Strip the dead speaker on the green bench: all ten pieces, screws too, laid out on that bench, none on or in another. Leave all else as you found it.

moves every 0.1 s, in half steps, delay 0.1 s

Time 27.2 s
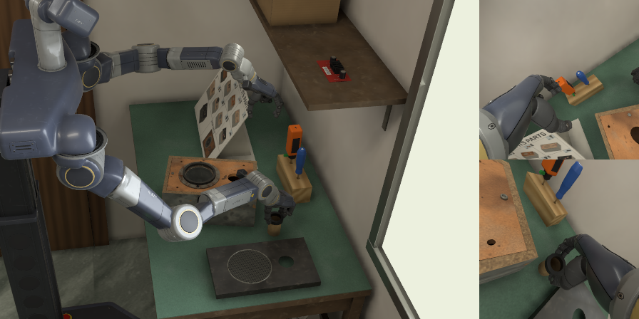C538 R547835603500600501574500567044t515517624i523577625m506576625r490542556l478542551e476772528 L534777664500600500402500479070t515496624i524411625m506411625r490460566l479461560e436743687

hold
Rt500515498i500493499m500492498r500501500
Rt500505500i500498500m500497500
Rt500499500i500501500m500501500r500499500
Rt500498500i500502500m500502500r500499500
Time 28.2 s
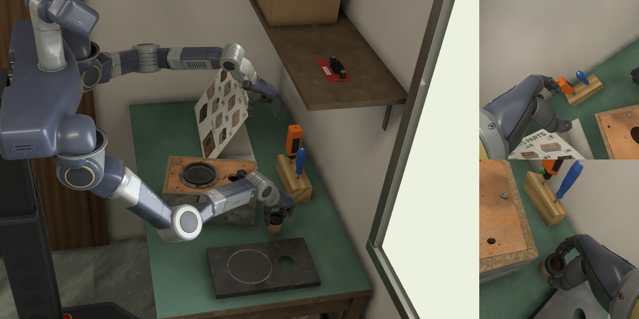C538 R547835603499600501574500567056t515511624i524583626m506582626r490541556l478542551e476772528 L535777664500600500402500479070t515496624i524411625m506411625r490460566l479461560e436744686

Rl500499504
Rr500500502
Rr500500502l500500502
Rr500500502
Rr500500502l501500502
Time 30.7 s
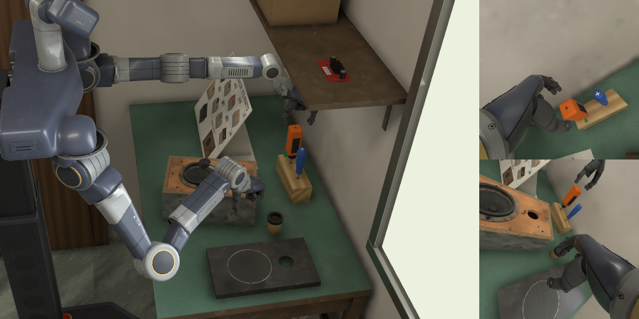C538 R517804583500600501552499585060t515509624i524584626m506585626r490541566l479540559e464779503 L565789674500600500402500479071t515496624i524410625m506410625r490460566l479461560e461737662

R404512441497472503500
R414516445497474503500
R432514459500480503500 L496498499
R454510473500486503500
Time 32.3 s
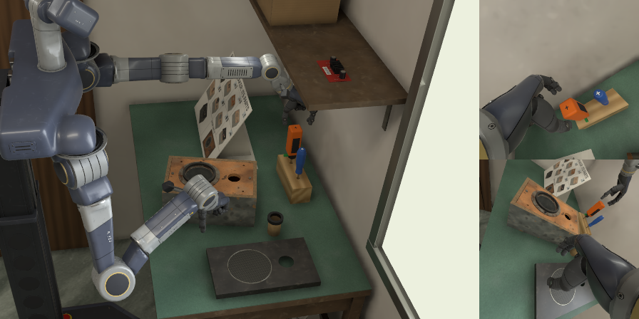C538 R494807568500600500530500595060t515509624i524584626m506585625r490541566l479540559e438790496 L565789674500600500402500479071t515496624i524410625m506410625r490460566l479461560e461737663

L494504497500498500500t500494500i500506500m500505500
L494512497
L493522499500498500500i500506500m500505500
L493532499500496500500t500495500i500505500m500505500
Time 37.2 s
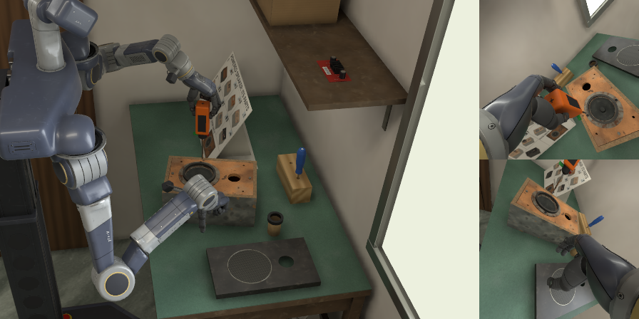C538 R494807568500600500530500595060t515509624i524584626m506585625r490541566l479540559e438790496 L485768648501600499400501504035t516479624i526429625m509428625r490457556l478459551e404751696

Lt508452477
hold
hold
hold
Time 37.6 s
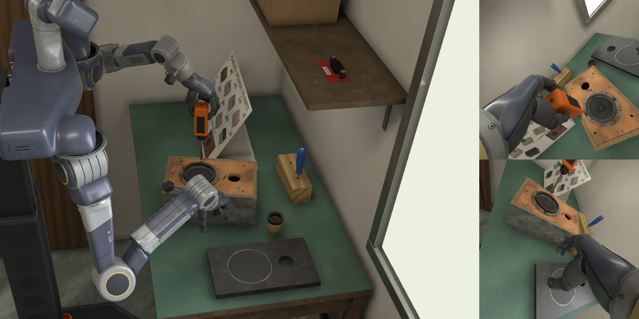C538 R494807568500600500530500595060t515509624i524584626m506585626r490541566l479540559e438790496 L485769648500600499400500504035t518479624i526429625m509429625r490457556l478459551e404751696

hold
hold
L501498499
hold
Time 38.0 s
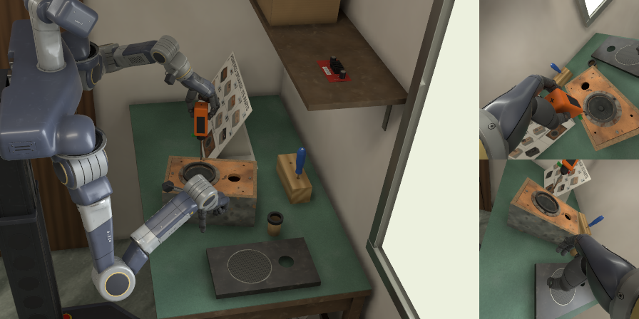C538 R494807568500600500530500595060t515509624i524584626m506585625r490541566l479540559e438790496 L485769648500600499400500504035t519479624i525429625m508429625r490457556l478459551e404751696

hold
Lt504451477
L496498499501502501500
L496502499
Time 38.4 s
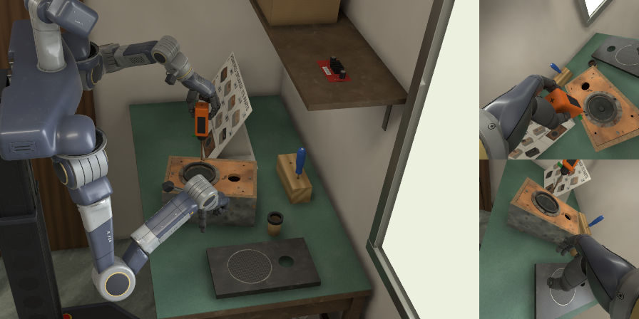C538 R494807568500600500530500595060t515509624i524584626m506585625r490541566l479540559e438790496 L485769648500600499400500504035t519479624i525429625m508429625r490457556l478459551e404751696

L497506497503500500500
L499512499504500501500
L499516499
L497516497503500500500
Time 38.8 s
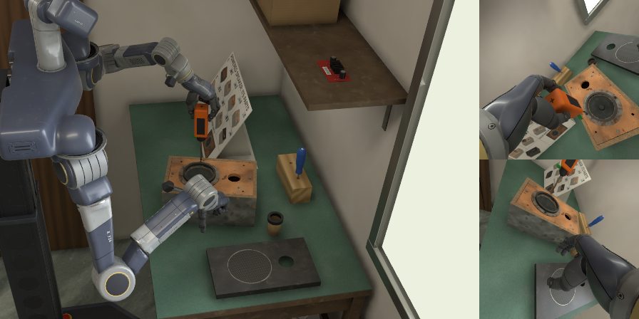C538 R494807568500600500530500595060t515509624i524584626m506585625r490541566l479540559e438790496 L485771648499600502400499505035t519479624i525429625m508429625r490457556l478459551e404751695

L496512499t503451477
L496512499
L499514499
L499514501500500503500
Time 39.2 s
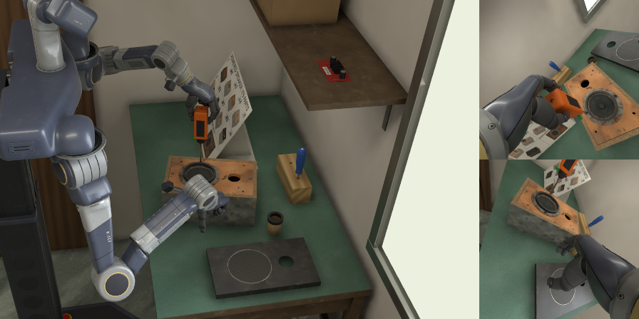C538 R494807568500600500530500595060t515509624i524584626m506585626r490541566l479540559e438790496 L485773648500600503400500505035t517479624i525429625m509429625r490457556l478459551e403753695

hold
hold
L497514500
hold
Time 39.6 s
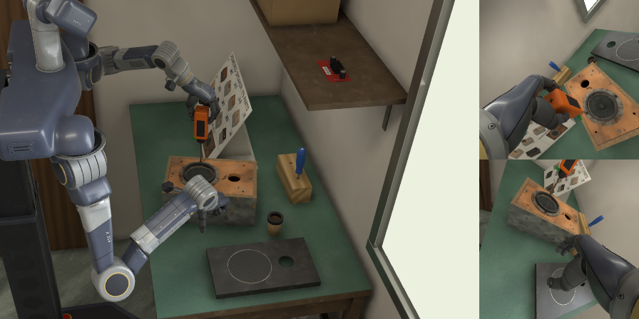C538 R494807568500600500530500595060t515509624i524584626m506585626r490541566l479540559e439790496 L485773648500600503400500505035t516479624i525429625m509429625r490457556l478459551e404753695

hold
hold
hold
hold
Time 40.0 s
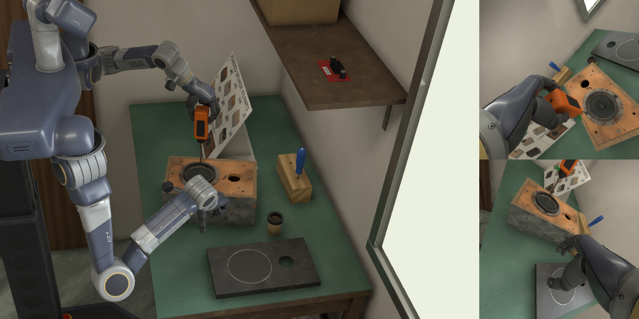C538 R494807568500600500530500595060t515509624i524584626m506585625r490541566l479540559e439790496 L485773648500600503400500505035t516479624i525429625m509429625r490457556l478459551e404752695

hold
hold
hold
hold
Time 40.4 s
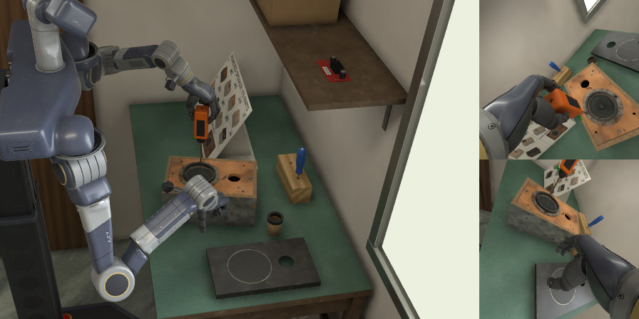C538 R494807568500600500530500595060t515509624i524584626m506585625r490541566l479540559e439790496 L485772648500600503400500505035t516479624i525429625m509429625r490457556l478459551e404752695

hold
hold
hold
hold
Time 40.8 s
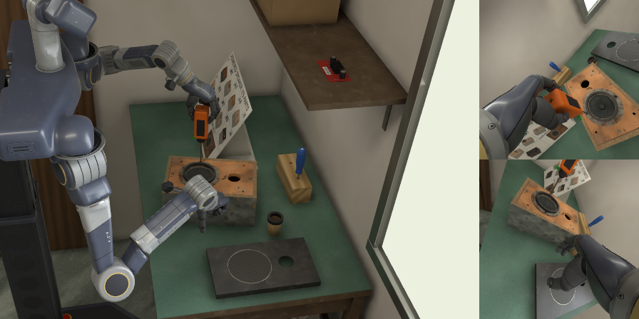C538 R494807568500600500530500595060t515509624i524584626m506585626r490541566l479540559e439790496 L485772648500600503400500505035t516479624i525429625m509429625r490457556l478459551e404752695

hold
hold
hold
hold
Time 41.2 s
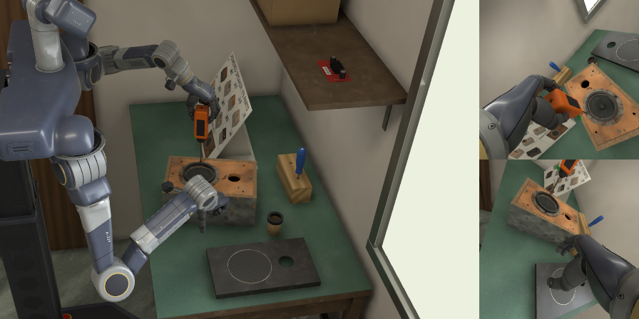C538 R494807568500600500530500595060t515509624i524584626m506585626r490541566l479540559e439790496 L485772648500600503400500505035t516479624i525429625m509429625r490457556l478459551e404752695

hold
hold
hold
hold
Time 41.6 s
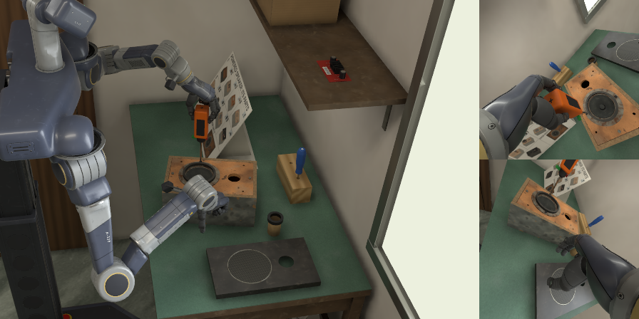C538 R494807568500600500530500595060t515509624i524584626m506585626r490541566l479540559e439790496 L485772648500600503400500505035t515479624i525429625m509429625r490457556l478459551e404752695

hold
hold
hold
hold
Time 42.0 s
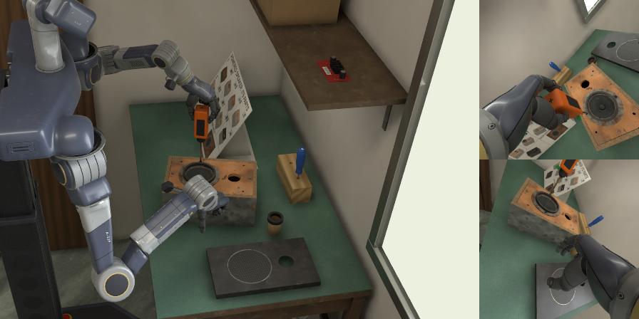C538 R494807568500600500530500595060t515509624i524584626m506585626r490541566l479540559e439790496 L485772648500600503400500505035t515479624i525429625m509429625r490457556l478459551e404752695

hold
hold
hold
L496500502
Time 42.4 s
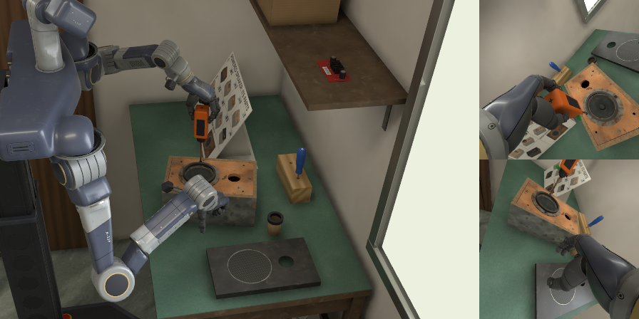C538 R494807568500600500530500595060t515509624i524584626m506585626r490541566l479540559e439790496 L485772648500600503400500505035t515479624i525429625m509429625r490457556l478459551e404752695

L491482497500502503500
L478464488500514500500e499480507
L458454472499526499500e486478509
L440462461500536500500e476488508
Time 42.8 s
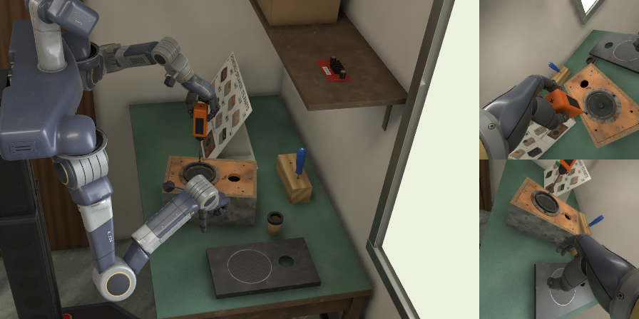C538 R494807569499600500530500595060t515509624i524584626m506585626r490541566l479540559e439790496 L483769647499600503400498510035t516479624i525429625m509429625r490457556l478459551e405750696

L432480456500542500500e472504501
L432504456500544500500e466524493
L440524458500542500500e460536487
L453528468500534500500e464530486
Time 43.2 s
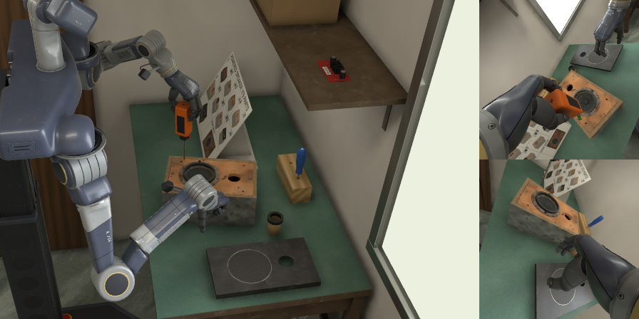C538 R493807568500600500530500595060t515509624i524584626m506585626r490541566l479540559e438790496 L470765638500600503408499538035t516479624i525429625m509429625r490457556l478459551e398751696

L467520477499522501500
L480510487499510501500
L493502493500504500500
L499498499
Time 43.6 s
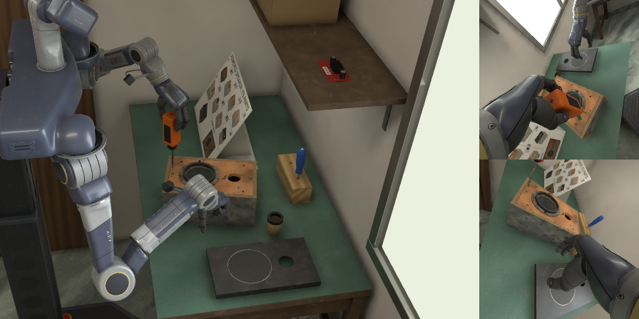C538 R494807568500600500530500595060t515509624i524584626m506585626r490541566l479540559e438790496 L463770633500600503416499554035t516479624i525429625m509429625r490457556l478459551e392756694

hold
hold
L499502499
L499506499499500501500
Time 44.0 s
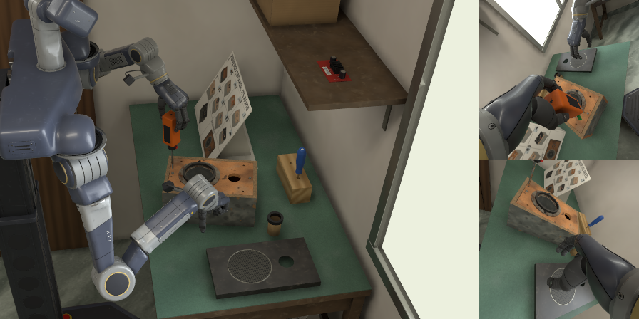C538 R494807568500600500530500595060t515509624i524584626m506585625r490541566l479540559e438790496 L463770633501600503416499555035t516479624i525429625m509429625r490457556l478459551e392756693

L500510500
L500514500497500500500
L500518500
L499516499
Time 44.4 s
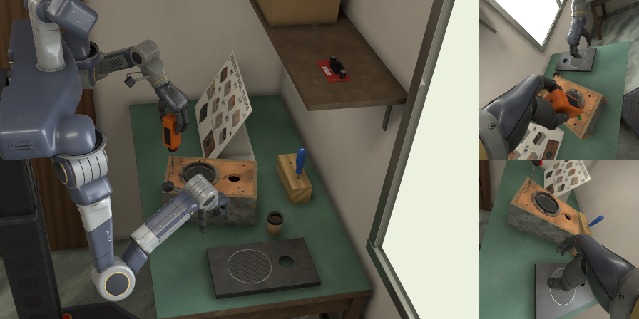C538 R494807568500600500530500595060t515509624i524584626m506585626r490541566l479540559e438790496 L463772634500600501416499555035t516479624i525429625m509429625r490457556l478459551e390758692

L497512500
L497516500
hold
hold
